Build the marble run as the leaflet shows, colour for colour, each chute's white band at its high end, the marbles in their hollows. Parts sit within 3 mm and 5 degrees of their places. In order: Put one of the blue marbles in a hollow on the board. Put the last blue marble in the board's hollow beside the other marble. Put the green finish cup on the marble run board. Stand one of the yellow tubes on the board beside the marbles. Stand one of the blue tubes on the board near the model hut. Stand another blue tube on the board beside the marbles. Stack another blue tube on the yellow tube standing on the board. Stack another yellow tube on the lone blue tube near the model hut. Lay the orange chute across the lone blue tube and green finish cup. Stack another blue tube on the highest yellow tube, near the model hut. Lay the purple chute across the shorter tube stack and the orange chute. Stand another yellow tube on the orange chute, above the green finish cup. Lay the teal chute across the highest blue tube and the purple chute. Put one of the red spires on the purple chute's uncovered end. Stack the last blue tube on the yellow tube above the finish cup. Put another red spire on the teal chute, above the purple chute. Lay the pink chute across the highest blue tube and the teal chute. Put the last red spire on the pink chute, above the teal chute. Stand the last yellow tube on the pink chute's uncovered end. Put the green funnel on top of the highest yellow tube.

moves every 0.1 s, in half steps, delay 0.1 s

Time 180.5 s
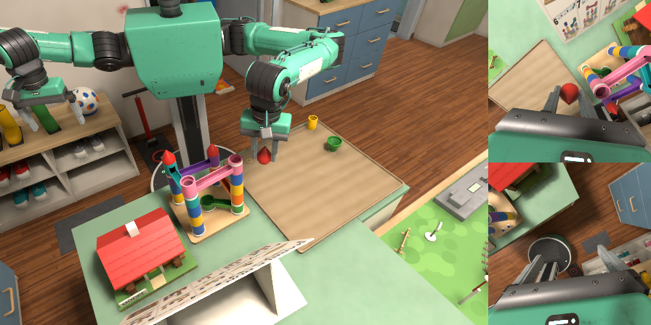C546 R367628414500600500402500478110e290587464 L500631385500600500403500524037e548595460

L379462466500494500500e393478445
L376480466498494501500e391488449
L381498465e389494456
L396508471498498501500
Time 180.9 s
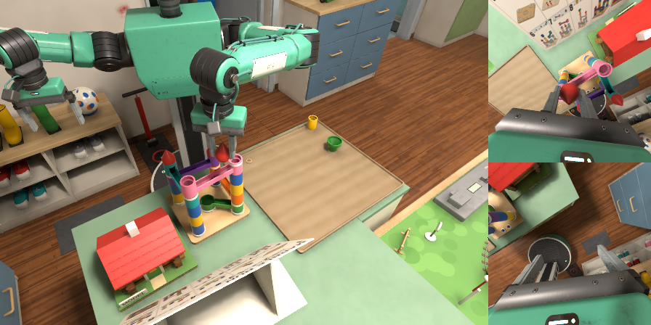C546 R367628414500600500402500478110e290587464 L474625378500600500402500519037e525591450

L416512478
L448516487
L475518494
L492510499
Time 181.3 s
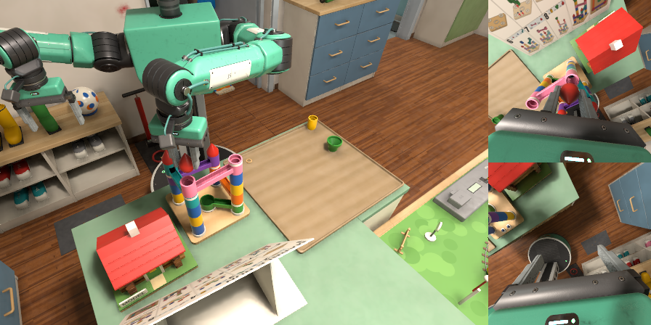C546 R367628414500600500402500478110e290587464 L458628373500600500402500519037e514593446

L498502501500498500500
hold
hold
hold
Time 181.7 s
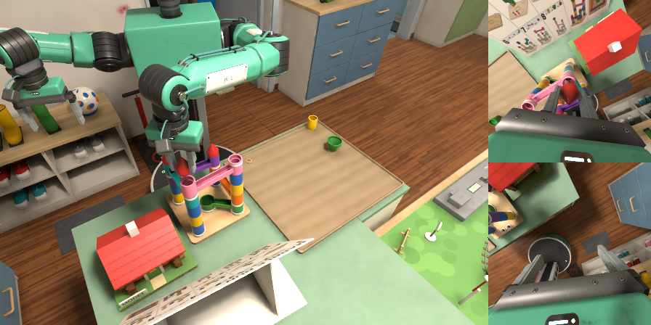C546 R367627414500600500402500478110e290587464 L457629373500600500402500518037e513594446

hold
L505498504
L506498505
hold
hold
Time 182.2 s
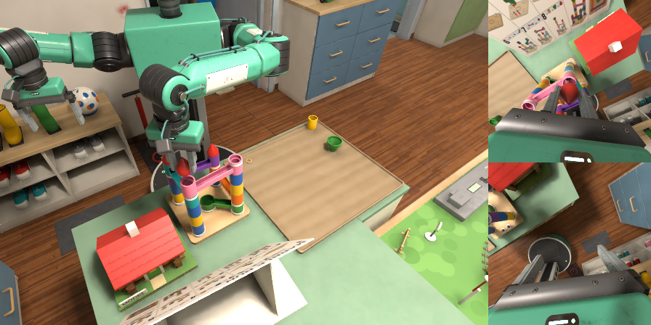C546 R367627414500600500402500478110e290587464 L458629373500600500402500518037e514594446

hold
L502510503
L502520503
L502528503
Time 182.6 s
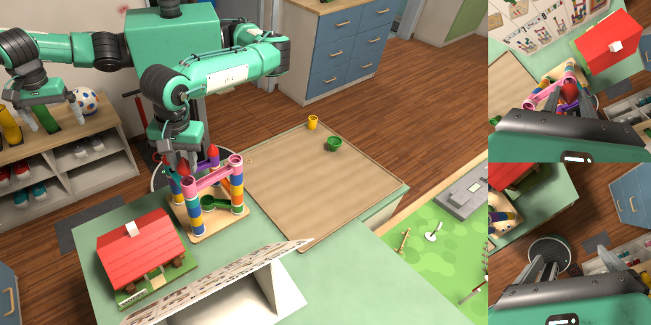C546 R367627414500600500402500478110e290587464 L458631373500600500402500518037e514595446

L502526503
L502518503
L501506502
L500500503
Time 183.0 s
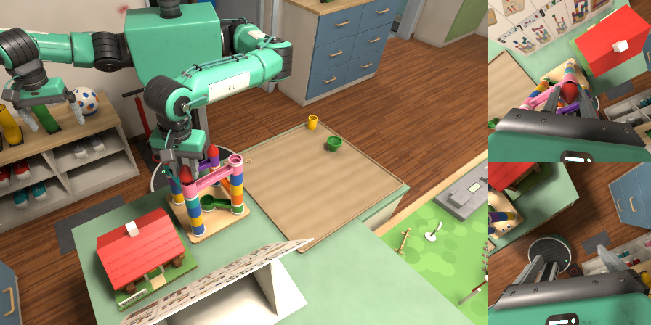C546 R367628414500600500402500478110e290587464 L458636373500600500402500518037e515597445

hold
hold
hold
L502504503
L502508503e497498500
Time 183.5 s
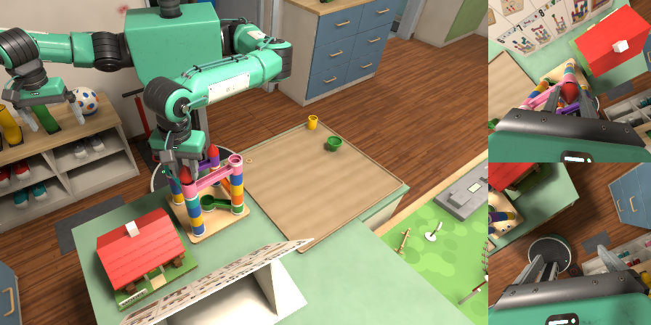C546 R367627414500600500402500478110e290587464 L458636373500600500402500518037e515597445

L502514503e500502500
L502514503
L502514503
L502510503
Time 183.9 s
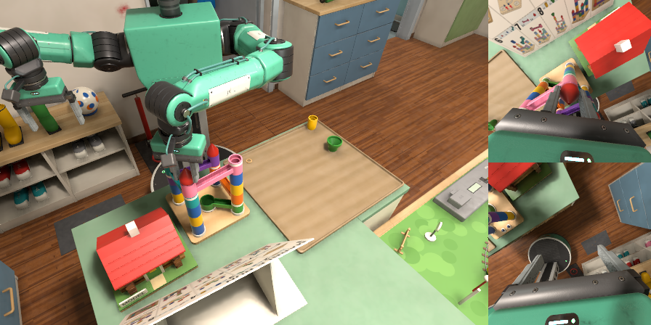C546 R367627414500600500402500478110e290587464 L458639373500600500402500518037e516598445

hold
L501502502
hold
hold
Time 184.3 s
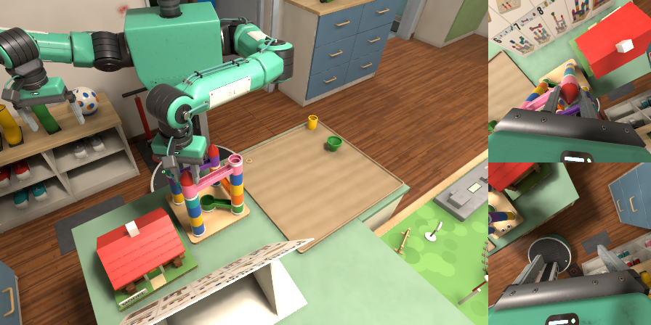C546 R367627414500600500402500478110e290587464 L458640373500600500402500518037e516598445

L502502503500500500517
hold
hold
hold
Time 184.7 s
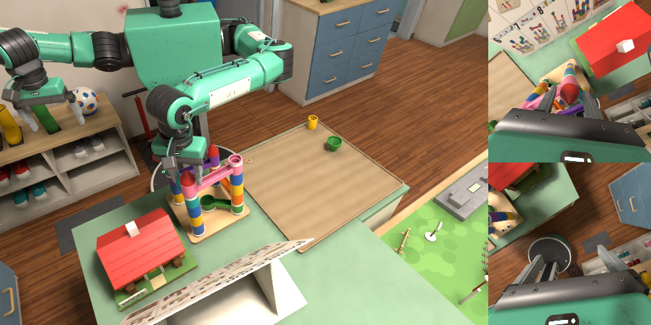C546 R367628414500600500402500478110e290587464 L458640373500600500402500518054e516599445

hold
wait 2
L501478502
L504456505
L513440520
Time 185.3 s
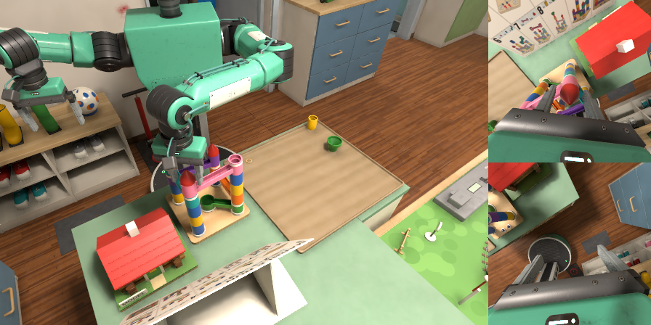C546 R367628414500600500402500478110e290587464 L458637373500600500402500518054e516597445

L531442542
L559458568498496501500e584480532
L581480591500492500500e616492548
L592492606500490500500e623498557
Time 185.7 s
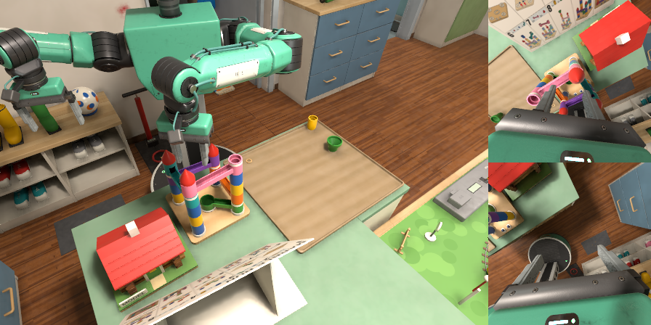C546 R367628414501600500402500478110e290587464 L466628383500600499401500516054e532592452

L590496610501488502500e615502563
L589498608503486500500
L590500610503486500500
L592508609503486500500
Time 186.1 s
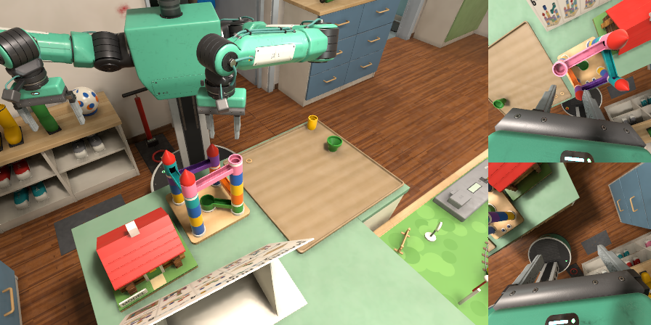C546 R367627414500600500402500478110e290588464 L485627405500600499400500507054e557593468

L592516609503486500500e594518592
L590528605503486500500
L587538605500486500500
L584550602502486499500
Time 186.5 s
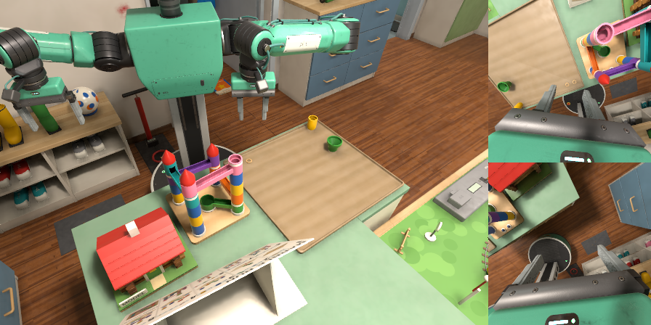C546 R367627414500600500402500478110e290587464 L504631427500600499400500497054e576599489

L583556600503486500500
L582562599503486500500
L581566597503486500500e549542628
L579566595502488499500
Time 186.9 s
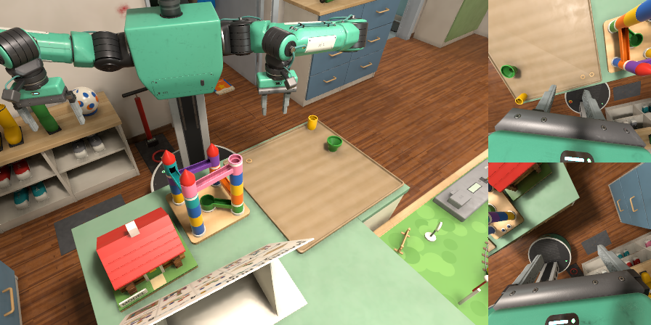C546 R367627414500600500402500478110e290587464 L522644448500600499401500487054e589608515

L578564594500488500500
L579564595500486500500
L579564595500486500500
L578564594502486499500
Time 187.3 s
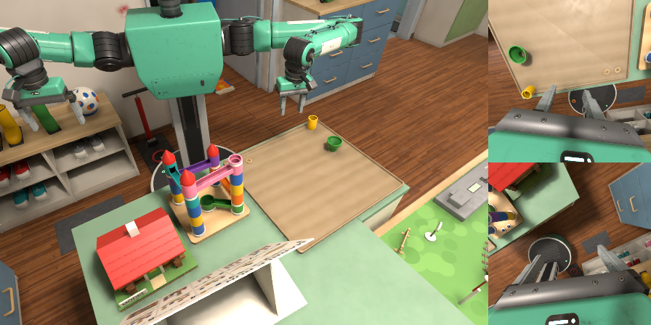C546 R367627414500600500402500478110e290587464 L537656465500600499402500478054e593616538

L577564595502486499500
L577562595502488499500
L574560592500492500500e452518636
L563558577500494500500e455514609
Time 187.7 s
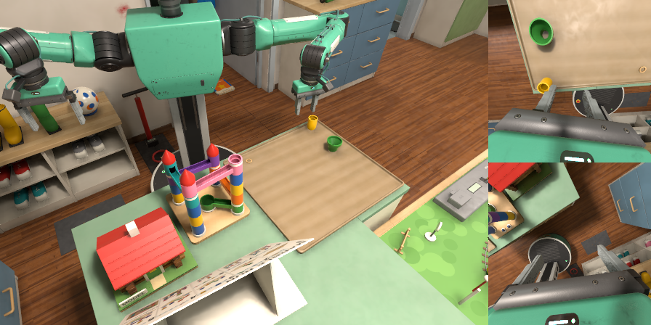C546 R367627414500600500402500478110e290587463 L556672487500600500405500468054e585622578

L550552560e462508579
L531540537
L514528519
L505514506
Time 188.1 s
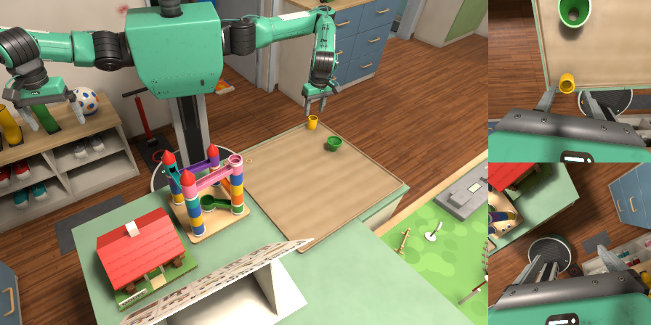C546 R367627414500600500402500478110e290587463 L565682498500600500406500467054e580623590

hold
hold
L498498501
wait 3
L496500501
hold
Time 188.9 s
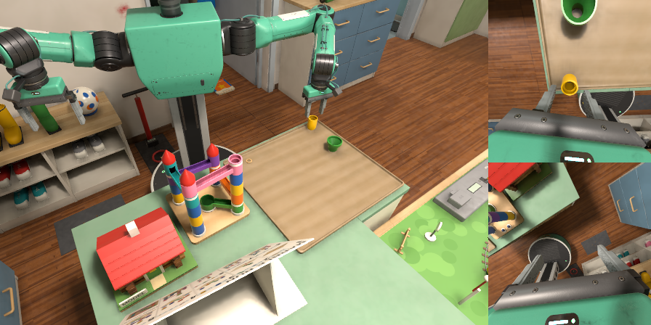C546 R367627414500600500402500478110e290587463 L565683498500600500406500467054e580623590

L497498500
hold
L498498501
L500506503500500500503
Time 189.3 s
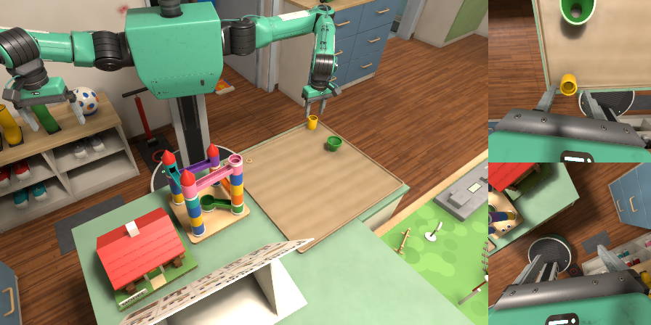C546 R367627414500600500402500478110e290587463 L565683498500600500406500467054e580623590

L500524503
L501542502
L501556502
L501556502
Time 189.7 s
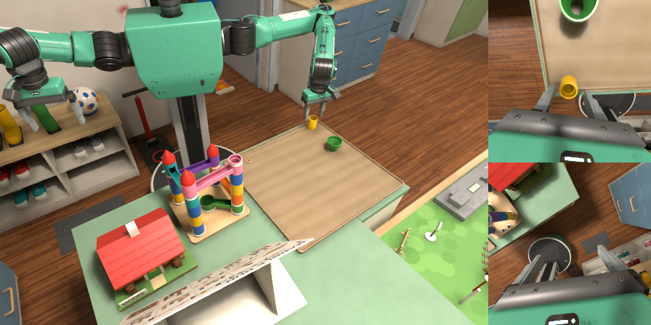C546 R367627414500600500402500478110e290587463 L565690498500600500406500467057e581622588

L500536503e503504490
L498516501499500498470
L498504501
L500502503
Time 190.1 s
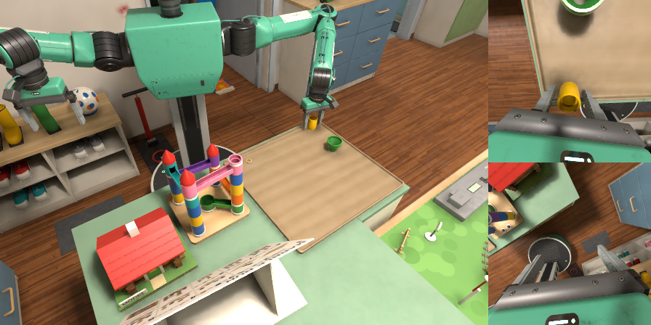C546 R367627414500600500402500478110e290587463 L565697498500600500406500466044e581622587

hold
hold
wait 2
L498480501
L495458496
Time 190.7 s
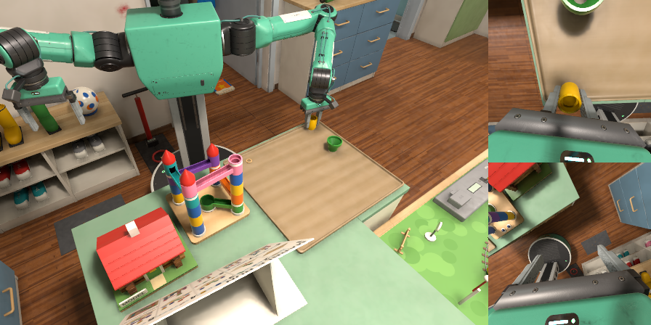C546 R367627414500600500402500478110e290587463 L565697498500600500406500466037e581622588

L482436476
L464422452
L447422430
L438428414501502502500
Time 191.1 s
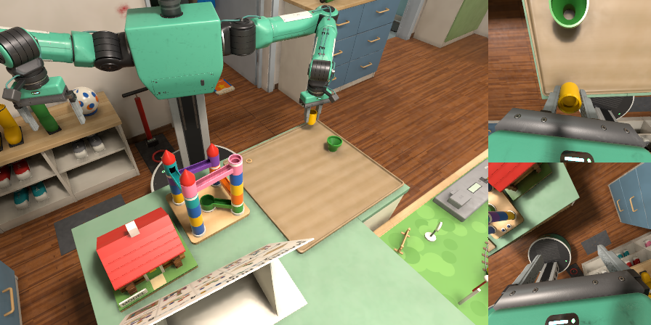C546 R367627414500600500402500478110e290587463 L560683491501600499406501466037e586622578

L430434407501504502500
L429436406500504500500
L429440406
L428440404498504501500e508468354
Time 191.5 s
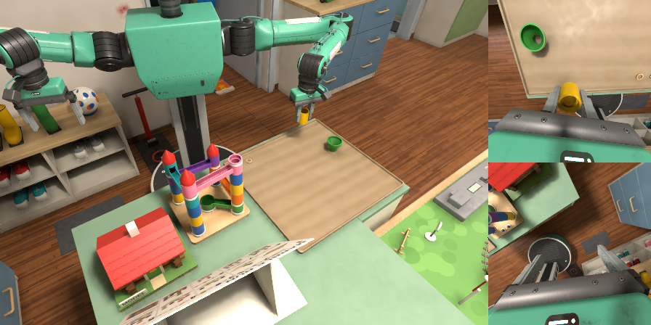C546 R367627414500600500402500478110e290587463 L546669471501600500405501469037e593619547

L428440404498504501500
L429438406
L429440406500504500500
L429440406
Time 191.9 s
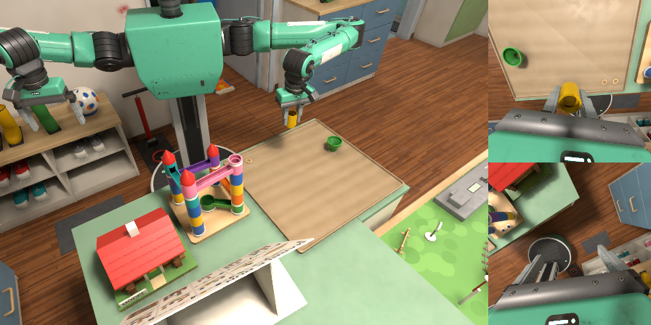C546 R367627414500600500402500478110e290587463 L530657451500600500404500470037e590611517

L429438403498504501500e454458377
L429440406e446454385
L429440406497504500500
L430440407
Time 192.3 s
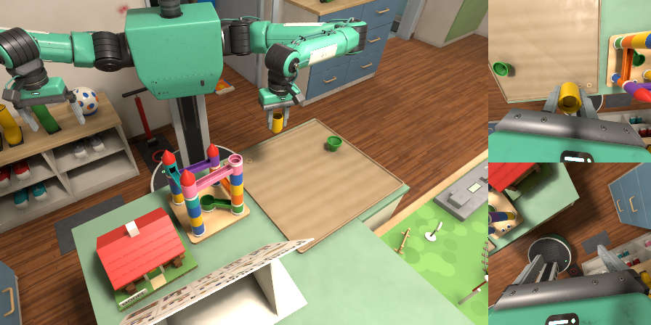C546 R367627414500600500402500478110e290587464 L515644430500600501404500473037e579602492

L432438406497504500500
L432440406
L432444406500504500500
L433450408e408466421
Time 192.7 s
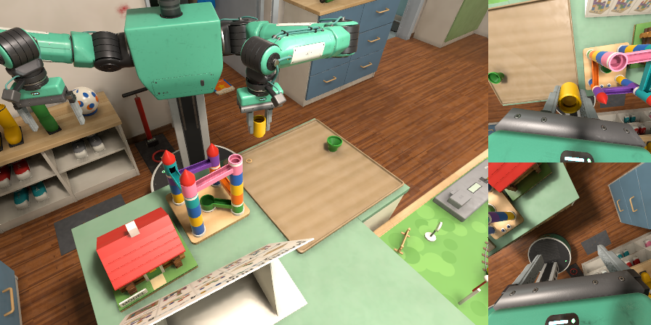C546 R367627414500600500402500478110e290587464 L500632410500600500403500475037e562595472

L441466419
L453484435
L473506460
L490516483
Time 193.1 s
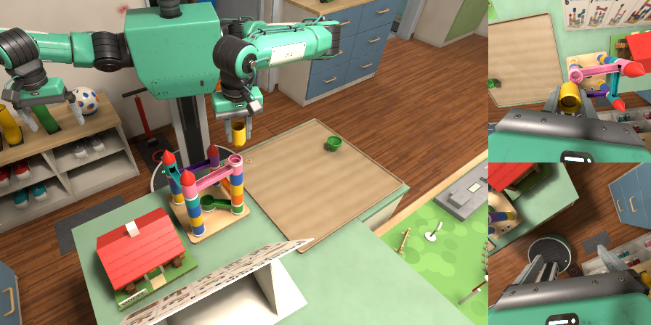C546 R367628414500600500402500478110e290587464 L488626393500600501403501476037e547591461

L502514496
L503504500
hold
hold
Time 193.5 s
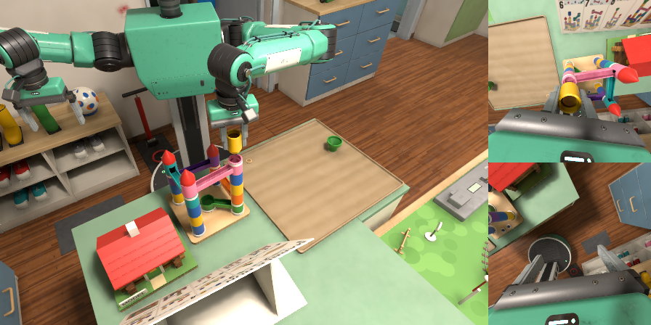C546 R367627414500600500402500478110e290587464 L487628392500600500403500476037e547592461

hold
hold
L506498505
L506498505
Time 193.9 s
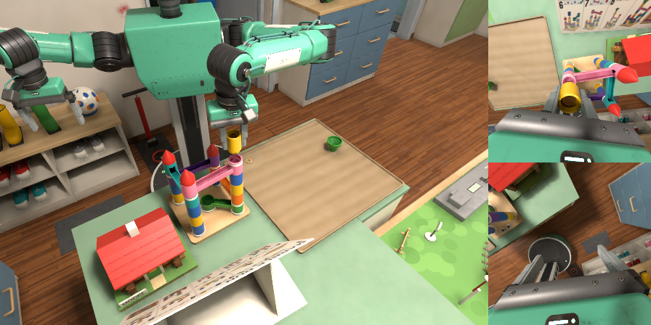C546 R367627414500600500402500478110e290587464 L487628392500600500403500476037e547592461

hold
hold
L500510503
L500522503
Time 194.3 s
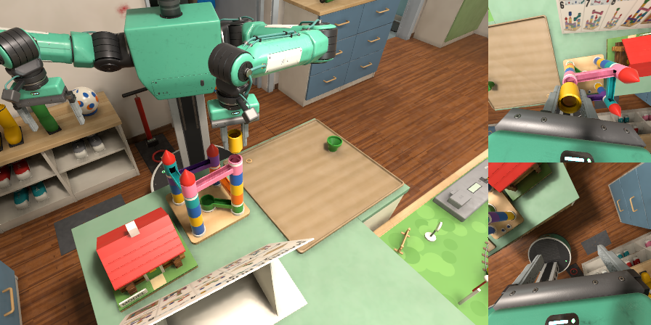C546 R367627414500600500402500478110e290587464 L487628392500600500403500476037e548593461

L500528503
L501526502
L501518502
L502508503
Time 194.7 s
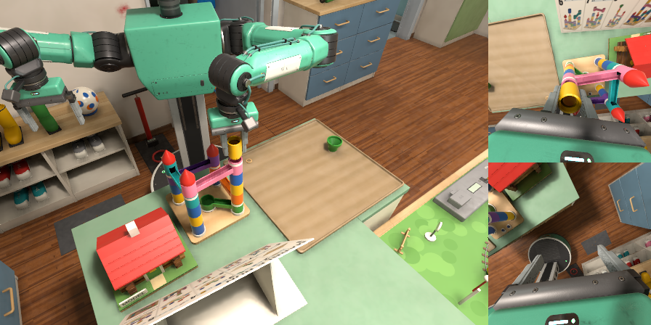C546 R367628414500600500402500478110e290587464 L487634392500600500403500477037e548595461

hold
hold
hold
L501502502
L502508503
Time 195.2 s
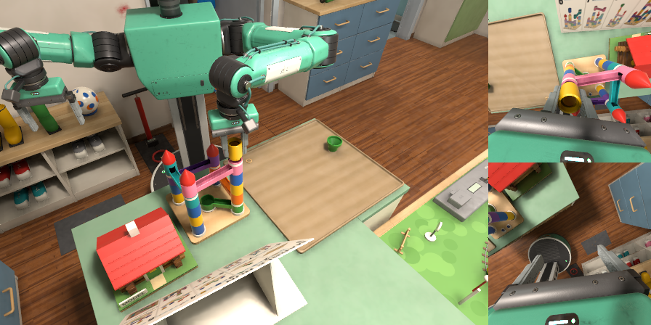C546 R367627414500600500402500478110e290587464 L487635392500600500403500476037e549596461

L502512503
L502514503
L500514503
L500510503
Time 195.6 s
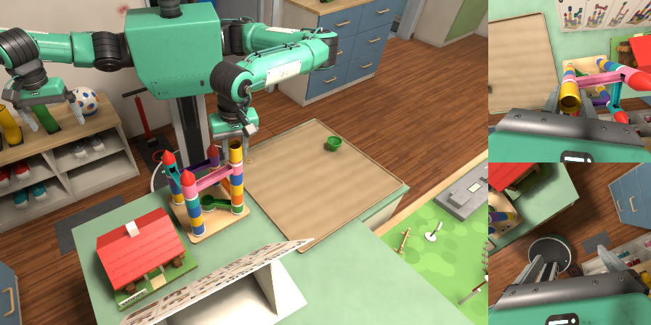C546 R367627414500600500402500478110e290587464 L487638392500600500403500476037e549598460

L501504502
hold
hold
L502502503500500500517
hold
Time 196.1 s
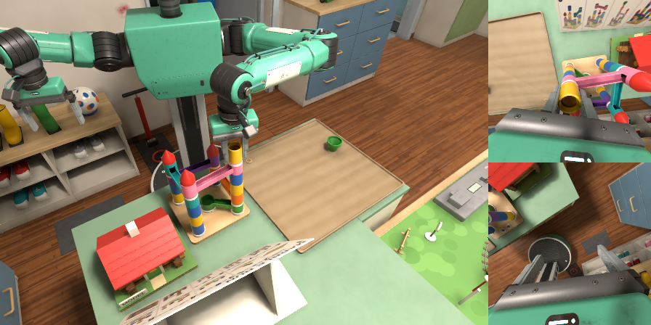C546 R367627414500600500402500478110e290587464 L487639392500600500403500476037e550598461

hold
hold
hold
hold
L501498502
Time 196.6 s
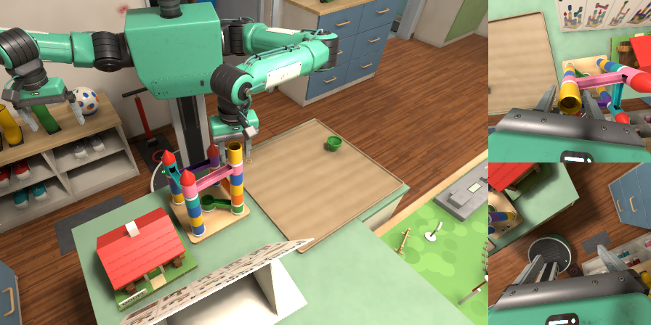C546 R367627414500600500402500478110e290587464 L487639392500600500403500476054e550598461

Le497494500
hold
hold
L502478503
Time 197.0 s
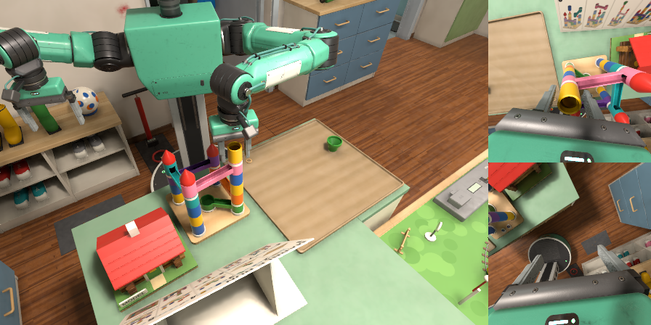C546 R367627414500600500402500478110e290587464 L487639392500600500403500476054e550597461

L502454503
L507422510
L516404518
L536416531500496500500e515462526
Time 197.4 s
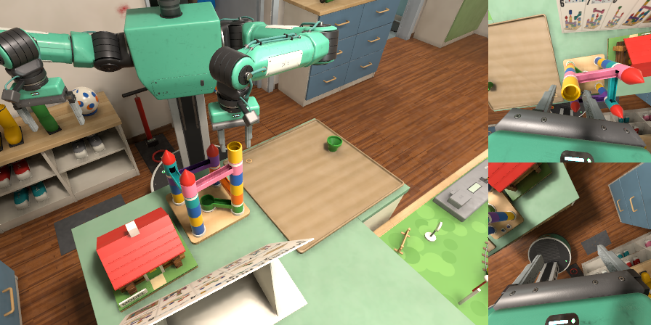C546 R367628414500600500402500478110e290587464 L489625393500600500403500476054e549591462

L557450545500494500500e538460547
L577496559500494500500e567482565
L590532570500494500500e583512573
L594560575500492500500e588538577
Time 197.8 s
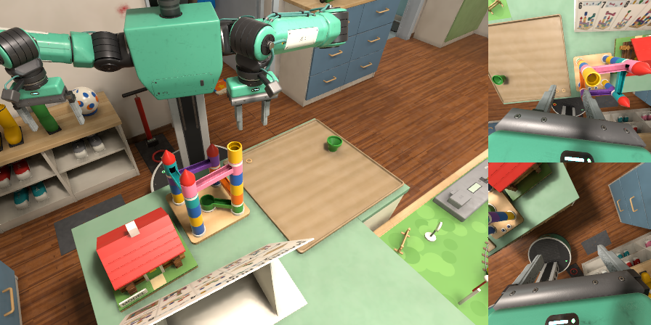C546 R367627414500600500402500478110e290587464 L501621403500600500404500473054e557586471

L593568573500490500507e583544580
L591570574500492500500e575546583
L591568574501492502513e569550588
L591568574501492502500e560550590
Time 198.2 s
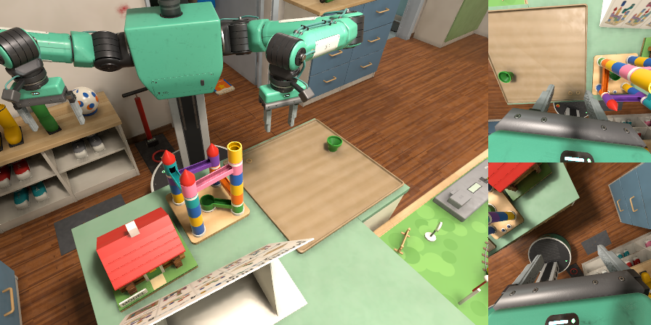C546 R367628414500600500402500478110e290587464 L523637420500600499406500466068e579597494

L591570574502492499506e553548593
L591570574502492499500e545546596
L590570573500490500500e537546599
L590568573500490500500e531542604
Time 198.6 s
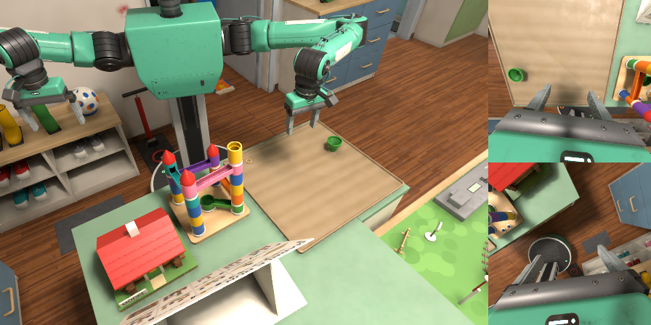C546 R367627414500600500402500478110e290587464 L543652435500600499408500460074e589608516

L590568573500492500500e523538603
L590568573500492500500
L590570573500492500503
L590570573502492499500
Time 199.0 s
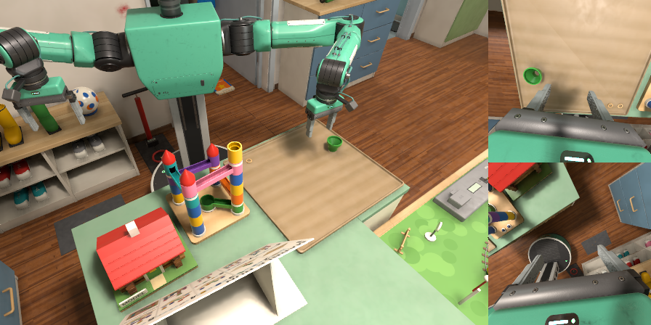C546 R367627414500600500402500478110e290587464 L562667450500600499411499455076e593616539

L585568569502494499500
L572562559500496500500
L555554546
L536542531499498498500
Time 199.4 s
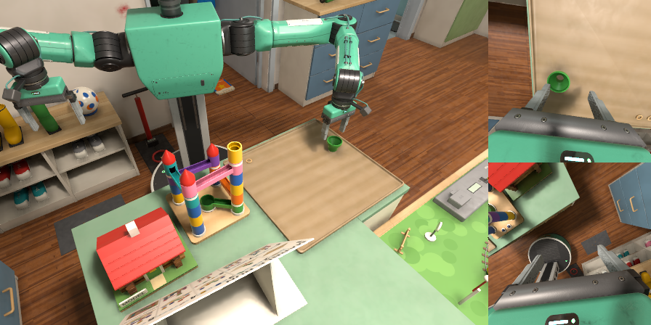C546 R367627414500600500402500478110e290587464 L577681462499600500412499452077e592621555

L519528516500498497500
L505512506
hold
hold
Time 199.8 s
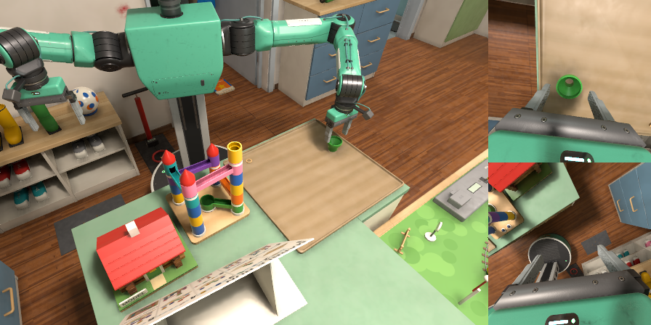C546 R367627414500600500402500478110e290587463 L580685464500600500413500451077e592621556

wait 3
L497498500
hold
L497498500
hold
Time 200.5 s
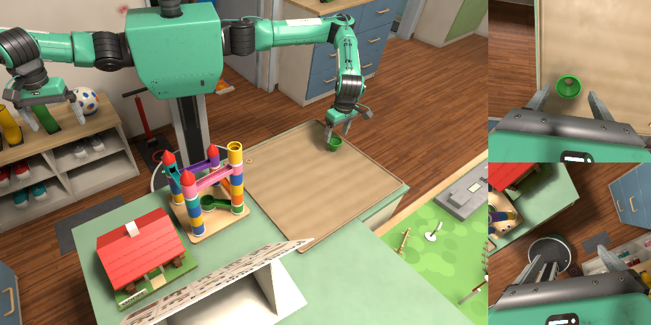C546 R367627414500600500402500478110e290587463 L580685464500600500413500451077e592621556

hold
L500510503
L502526503
L502538503
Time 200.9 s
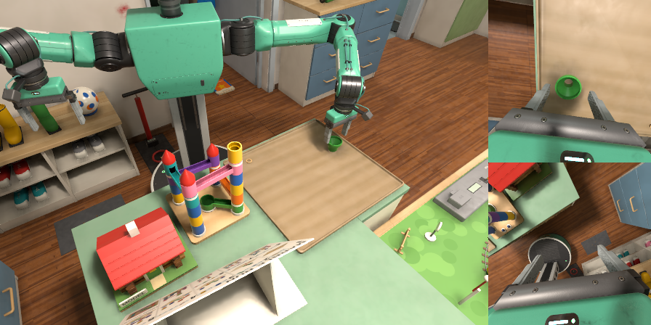C546 R367627414500600500402500478110e290587463 L580688464500600500413500451077e592621556

L500540503
L500530503
L498516501500500500470
L498506501
